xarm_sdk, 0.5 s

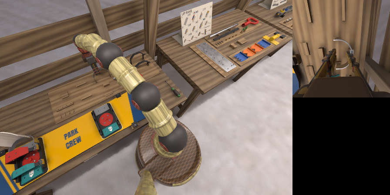R 819 95 101, 0 0 -100, 100 -8 0, 37. Base. Camera 34 155 865, 38 -28 -88, -59 -81 1
arm.set_servo_cartesian([818.7, 94.5, 100.9, -179.8, 0.3, 85.4])
arm.set_gripper_position(237)
base.move(0.0, 0.0, 0.0)

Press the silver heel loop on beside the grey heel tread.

arm.set_servo_cartesian([864.9, 76.1, 102.8, -180.3, 0.4, 85.4])
base.move(0.0, -0.1, 0.0)
